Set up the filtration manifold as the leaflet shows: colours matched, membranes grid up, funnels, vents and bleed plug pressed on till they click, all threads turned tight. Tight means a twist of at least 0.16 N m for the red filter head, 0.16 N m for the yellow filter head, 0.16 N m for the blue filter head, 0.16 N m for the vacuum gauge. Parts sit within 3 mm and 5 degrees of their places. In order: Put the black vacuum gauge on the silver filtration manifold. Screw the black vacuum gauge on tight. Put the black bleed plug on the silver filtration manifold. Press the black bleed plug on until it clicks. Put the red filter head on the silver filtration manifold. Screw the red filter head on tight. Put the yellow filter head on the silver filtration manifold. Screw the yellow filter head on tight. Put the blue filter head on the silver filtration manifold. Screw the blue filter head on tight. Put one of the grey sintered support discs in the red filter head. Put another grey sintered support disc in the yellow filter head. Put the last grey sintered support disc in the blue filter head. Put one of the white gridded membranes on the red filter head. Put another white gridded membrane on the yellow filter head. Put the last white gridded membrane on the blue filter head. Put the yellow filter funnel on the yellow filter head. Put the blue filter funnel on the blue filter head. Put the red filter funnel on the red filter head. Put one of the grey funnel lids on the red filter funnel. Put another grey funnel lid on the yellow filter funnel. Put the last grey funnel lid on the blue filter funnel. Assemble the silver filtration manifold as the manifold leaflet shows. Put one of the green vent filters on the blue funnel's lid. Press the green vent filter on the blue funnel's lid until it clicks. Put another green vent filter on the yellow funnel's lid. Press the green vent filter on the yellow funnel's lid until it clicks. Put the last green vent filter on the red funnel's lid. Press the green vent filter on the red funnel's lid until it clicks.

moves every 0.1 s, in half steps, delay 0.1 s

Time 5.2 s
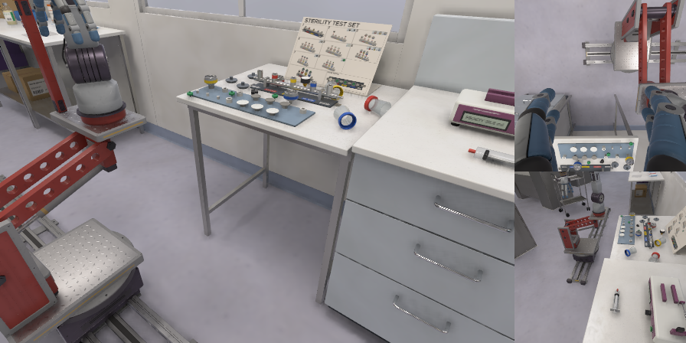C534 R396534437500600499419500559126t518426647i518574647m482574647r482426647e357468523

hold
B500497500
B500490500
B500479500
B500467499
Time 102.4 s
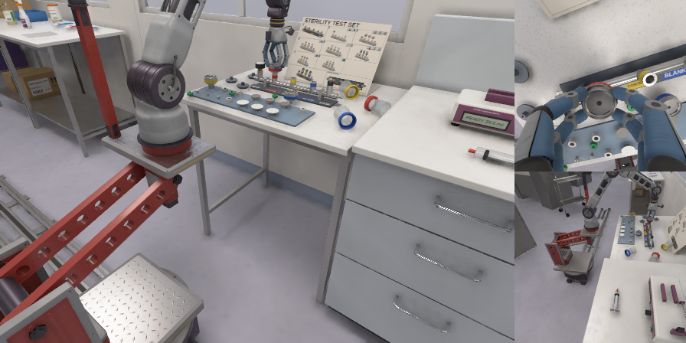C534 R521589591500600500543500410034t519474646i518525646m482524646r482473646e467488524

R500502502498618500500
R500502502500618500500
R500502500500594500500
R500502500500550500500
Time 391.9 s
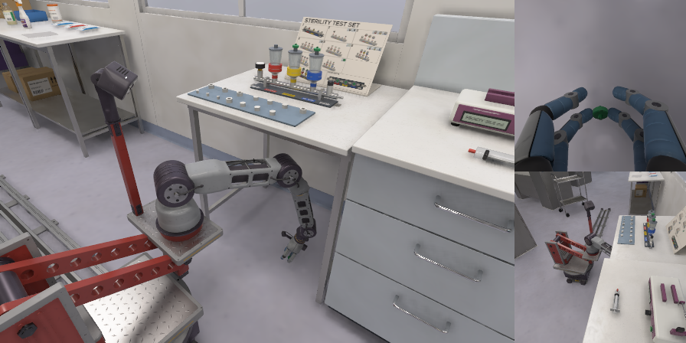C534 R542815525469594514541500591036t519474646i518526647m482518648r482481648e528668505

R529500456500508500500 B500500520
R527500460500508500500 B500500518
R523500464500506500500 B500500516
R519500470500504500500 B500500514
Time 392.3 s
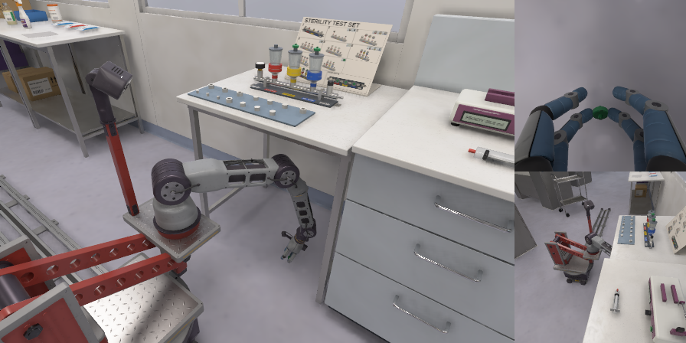C534 R542815525469594514541500591036t519474646i518526647m482518648r482481648e526669505

R517500476500504500500 B500500511
R514500482 B500500509
R510500485500502500500 B500500506
R505500491500502500500 B500500504
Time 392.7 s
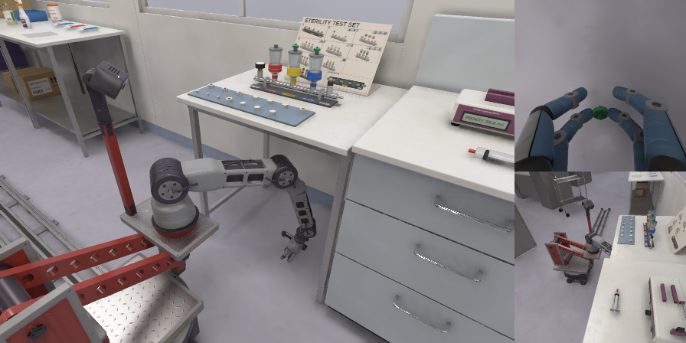C534 R542815526469594514540500592036t519474646i518526647m482518648r482481648e525670505

hold
hold
hold
R476502501502500502500
R449502501503502507500
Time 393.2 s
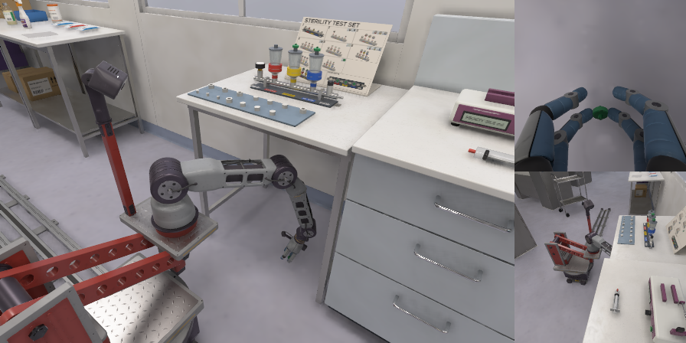C534 R540815525468594514541500591036t519474646i518526647m482518648r482481648e525669505

R419502499505504511500
R406502495507506511500
R396500481510512512500
R402496462510518512500
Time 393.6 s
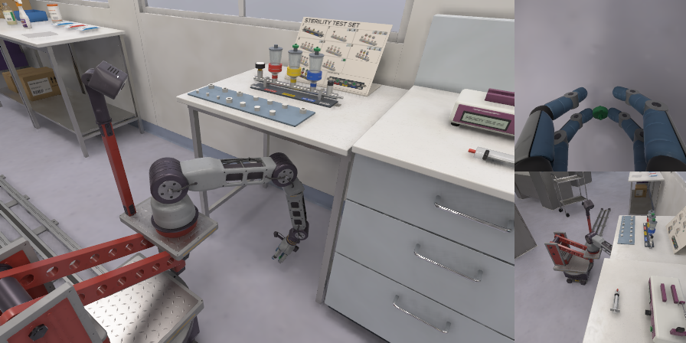C534 R525816525463591518543499590036t519474646i518526647m482518648r482481648e525667505

R423492432511524508500
R448492412508528503500
R481492394506530499500
R506494388503528494500
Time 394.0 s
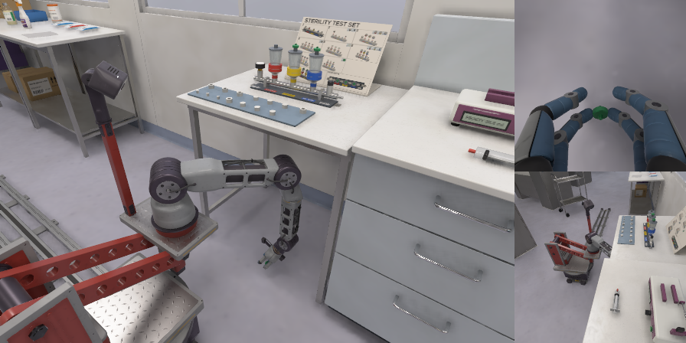C534 R510814511464588530558496581036t519474646i518526647m482518648r482481648e530664488

R524496386501524494500
R530498389499522494500
R532498389499518494500
R532496389497516492500
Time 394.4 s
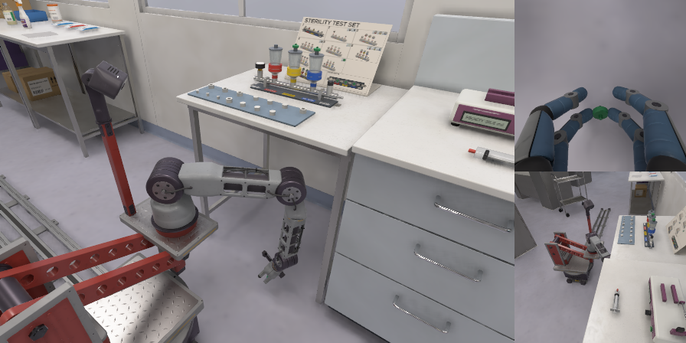C534 R515813488473589537571493570036t519474646i518526647m482518648r482481648e531663463

R532496389497514492500
R530496389495514493500
R526496387495512493500
R522494386493510493500
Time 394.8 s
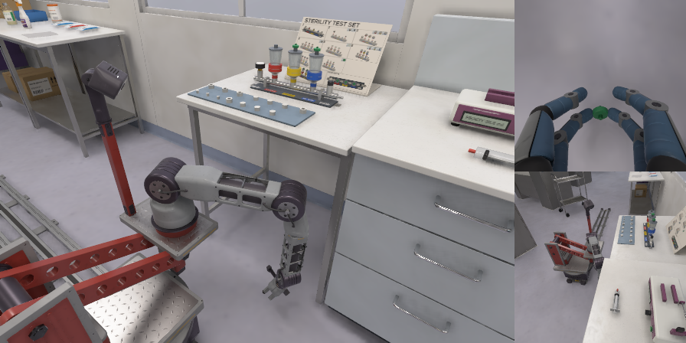C534 R521812466481591537577490563036t519474646i518526647m482518648r482481648e527661442

R518494387493508495500
R516492389493508495500
R513490393493508495500
R510486398491506495500
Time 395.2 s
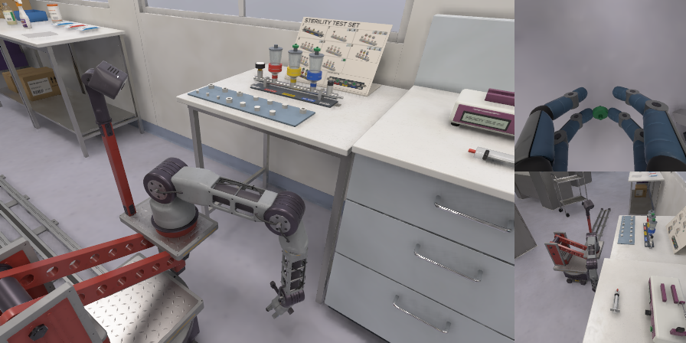C534 R525811444488593535580489558036t519474646i518526647m482518648r482481648e521659426

R508486416490504497500
R505488434492504497500
R503494462
hold
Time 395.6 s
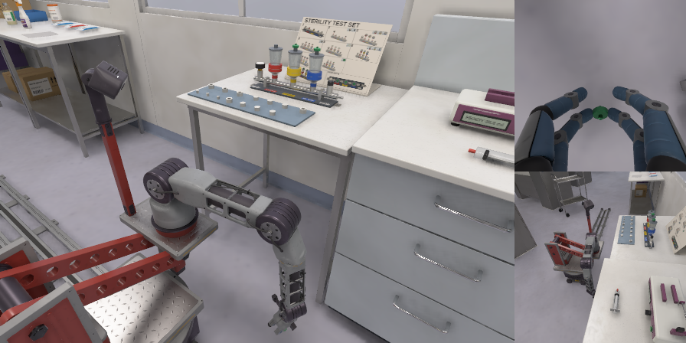C534 R527808427492595530582489556036t519474646i518526647m482518648r482481648e517656418

R500500500
hold
hold
R500498500
R502494502e502494502
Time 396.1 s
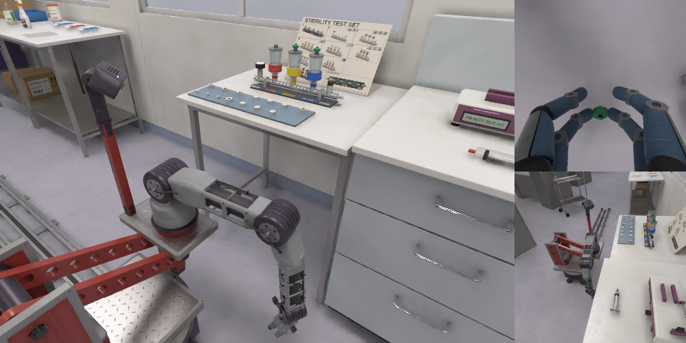C534 R527808427492595530582490556036t519474646i518526647m482518648r482481648e517656418

R502486502e501484504
R502478502e504476503
R500470500e502468502
R500462500e504460503
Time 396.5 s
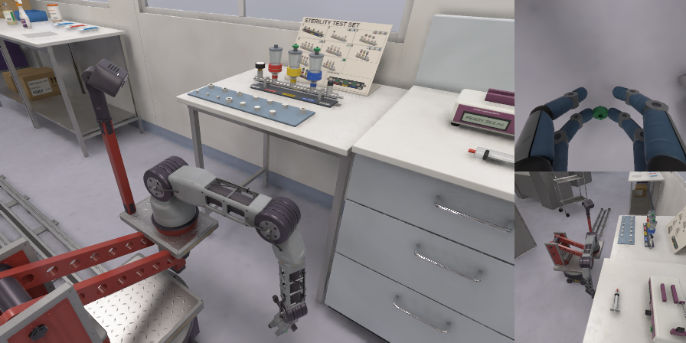C534 R527804428492595530582489556036t519474646i518526647m482518648r482481648e517652418

R500454500e504454503
R502446500e504446503
R500442500e502440502
R498442500e502442502
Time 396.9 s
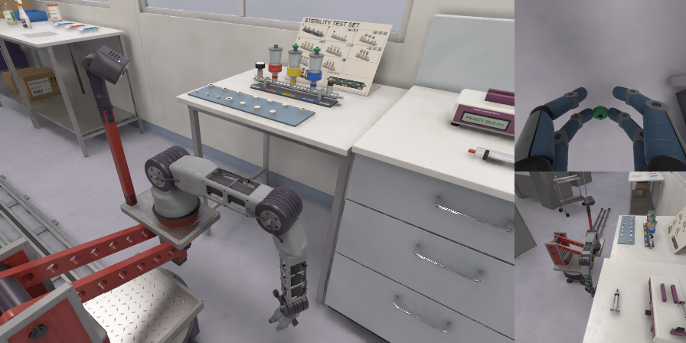C534 R527795428492595530582489556036t519474646i518526647m482518648r482481648e518641419

R500444500e502444502
R500450500e502450502
R500450500e502450502
R500452498e502452500
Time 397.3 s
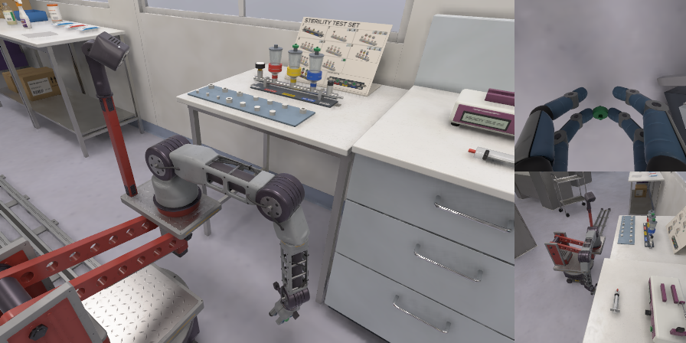C534 R527784428492595530582489556036t519474646i518526647m482518648r482481648e518630419

R500452498e502452500
R498452500e502452502
R498450500e500450500
R500456500e502456502
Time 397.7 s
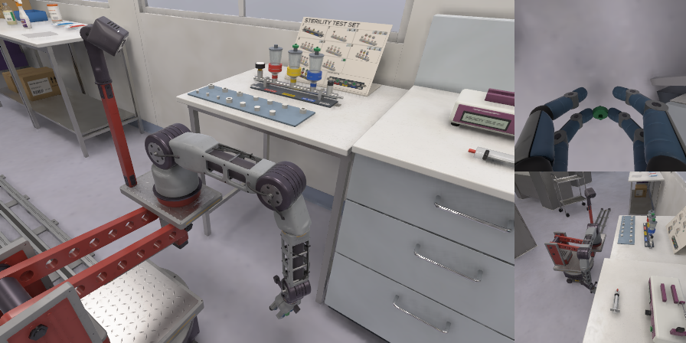C534 R527773428492595530582489556036t519474646i518526647m482518648r482481648e518620419

R500456498e500456500
R500454498e500454500
R500454498e500454500
R500454500e500454500
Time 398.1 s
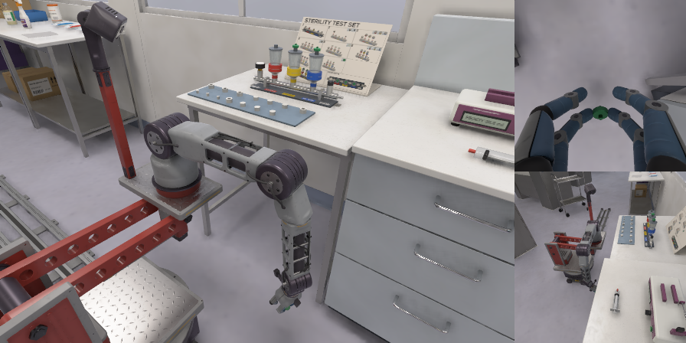C534 R527765427492595530582489556036t519474646i518526647m482518648r482481648e518612419

R500458500e500458500
R498460500e500460500
R498460500e500460500
R500462500e500462500
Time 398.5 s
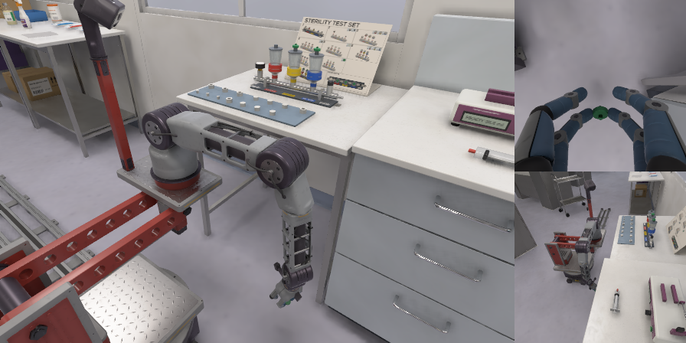C534 R527757427492595530582490556036t519474646i518526647m482518648r482481648e518603419

R500466500e500466500
R500468500e502468500
R500460500e500460500
R500462500e500460500
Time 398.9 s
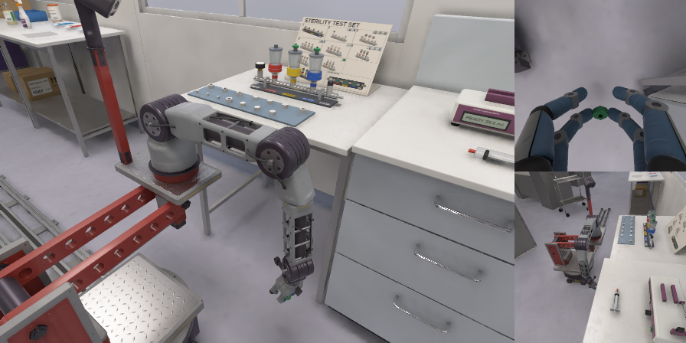C534 R527749427492595530582490556036t519474646i518526647m482518648r482481648e518596419

R500458500e500456500
R500456500e500454500
R500456500e498454498
R498456500e498454498
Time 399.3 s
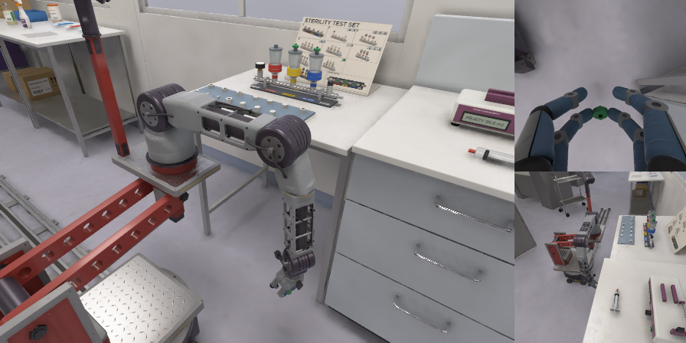C534 R527741427492595530582490556036t519474646i518526647m482518648r482481648e518587419

R500452498e498452498
R500450498e500450498
R500454500e498454498
R500462502e498460500
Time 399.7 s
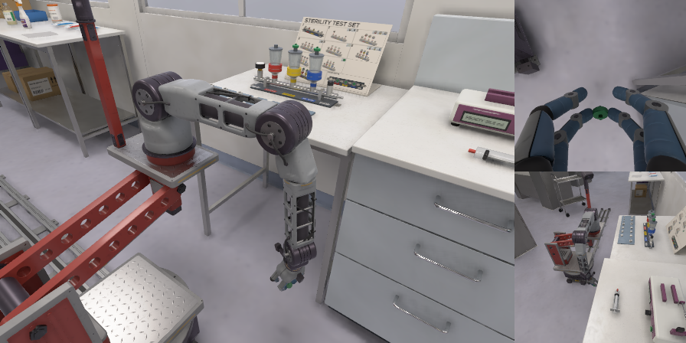C534 R527731427492595530582490556036t519474646i518526647m482518648r482481648e518578418

R500470502e500468500
R500478500
R500484500
R502490500e500490500
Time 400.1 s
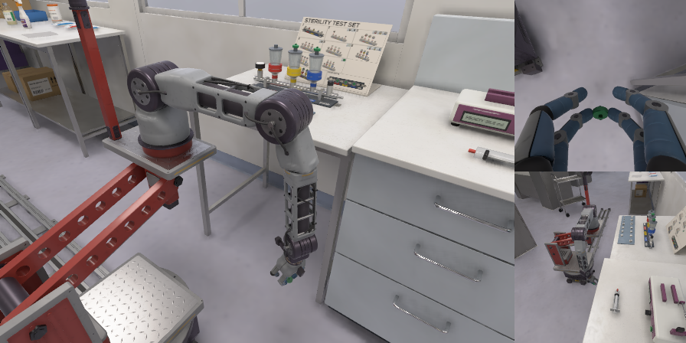C534 R527725427492595530582490556036t519474646i518526647m482518648r482481648e518573418

hold
hold
hold
hold
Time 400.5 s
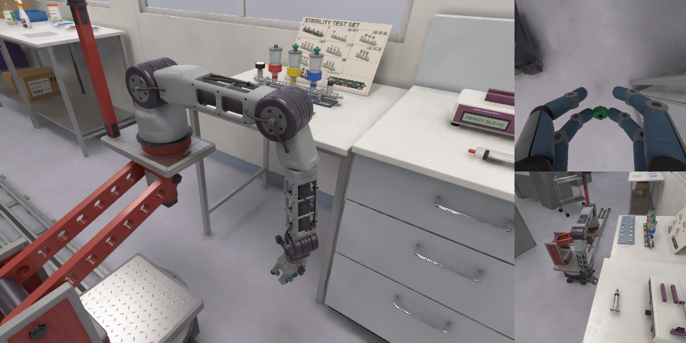C534 R527725427491595530582490556036t519474646i518526647m482518648r482481648e518573418

hold
R512468488498496498500
R526436473497494495500
R540400459495490491500
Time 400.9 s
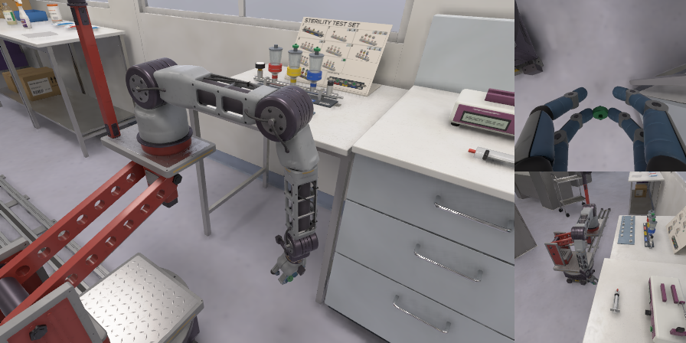C534 R529721426492595529581489558036t519474646i518526647m482518648r482481648e517567418

R543386456495488491500
R543370452493488491500
R539366455493488491500
R536362459493488491500
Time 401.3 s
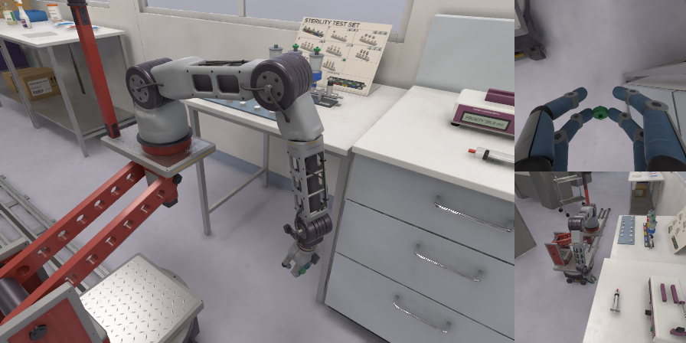C534 R537698417496597525576487564036t519474646i518526647m482518648r482481648e513545419

R532362462495488493500
R529360468493488493500
R524358473493486493500
R523356479493486493500
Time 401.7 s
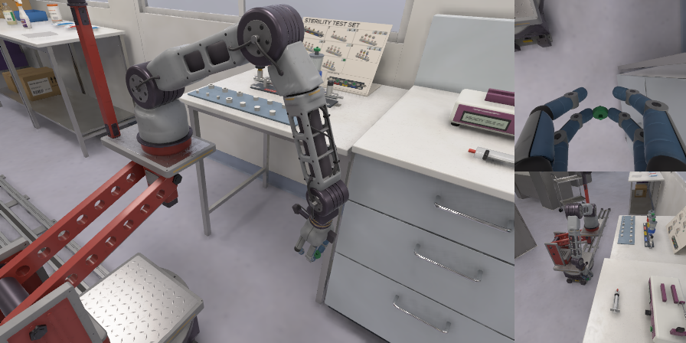C534 R544667409501598519568485572036t519474646i518526647m482518648r482481648e506523423

R520356485493486493500
R519354495491486493500
R518354503491484493500
R518356515491482493500
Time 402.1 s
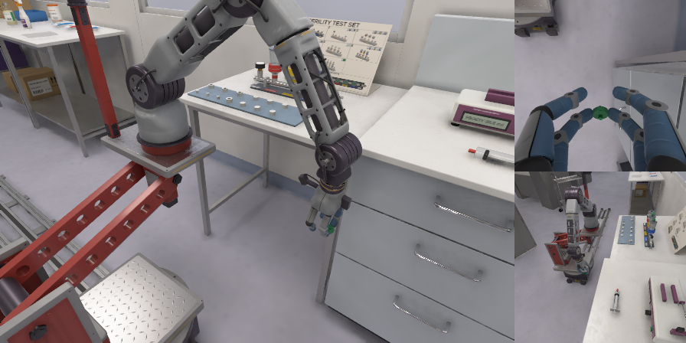C534 R548641407504599514561486578036t519474646i518526647m482518648r482481648e495503432

R519358525489482492500
R519360539489480494500
R520362547489480494500
R522370562491478493500
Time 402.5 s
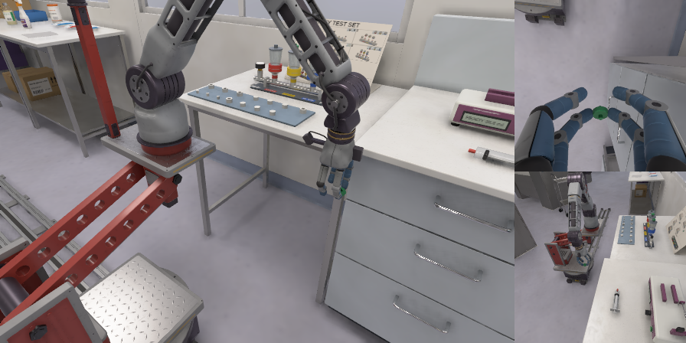C534 R552613412508599507549490586036t519474646i518526647m482518648r482481648e483487445

R520376574491476493500
R520384586491474493500
R519390596491474493500
R517400605493472491500
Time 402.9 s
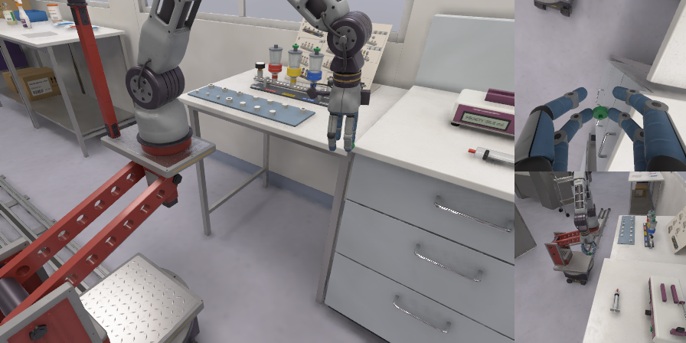C534 R556588428512599502534494594036t519474646i518526647m482518648r482481648e471477459

R516408611493472491500
R513416619495470491500
R511424625495470493500
R506432630497470493500
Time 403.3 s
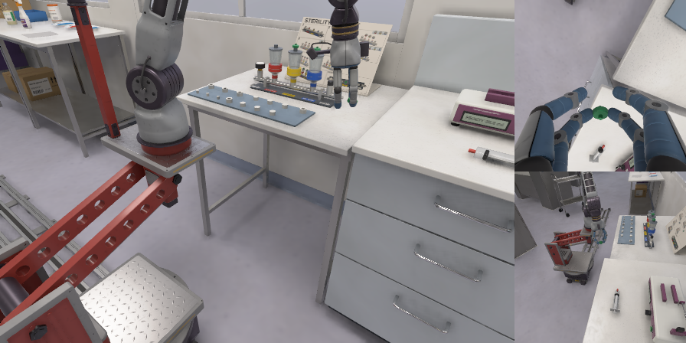C534 R559570450518598500514497599036t519474646i518526647m482518648r482481648e461472469

R501440632497468493500
R495446635499468492500
R492452638499468492500
R486458639501468494500
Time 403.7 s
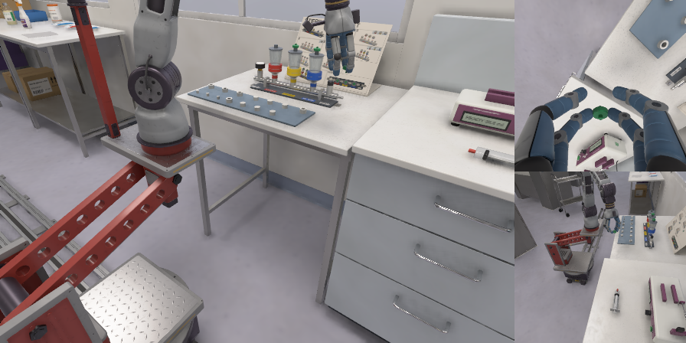C534 R560558477523597502493500600036t519474646i518526647m482518648r482481648e454470476

R480464639501468494500
R474468638503468494500
R468472639503468494500
R462476638503468496500
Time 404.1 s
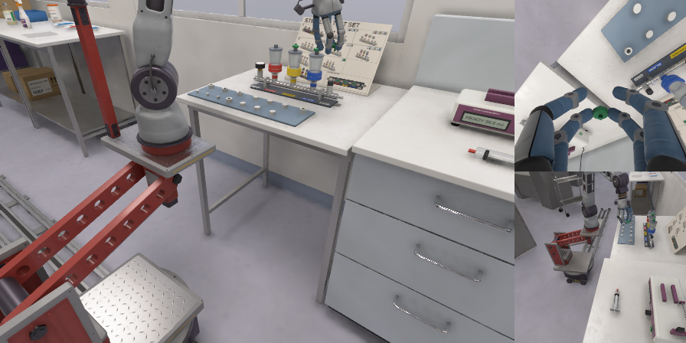C534 R555551505526596507471501596036t519474646i518526647m482518648r482481648e449469481

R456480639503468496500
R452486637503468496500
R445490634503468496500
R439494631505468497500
